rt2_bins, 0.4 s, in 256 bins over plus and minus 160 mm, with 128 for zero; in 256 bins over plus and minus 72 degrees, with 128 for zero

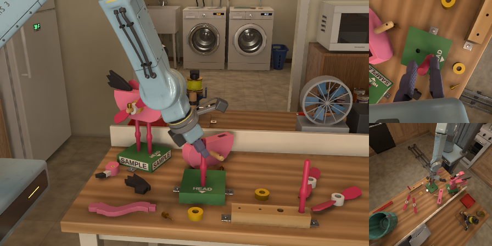R 545 270 126, 43 25 -87, 50 -87 0, 23. Base. Camera 596 -534 518, -11 92 -37, 99 11 -1

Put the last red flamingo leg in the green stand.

0 122 111 168 128 128 125 173 128 128 128
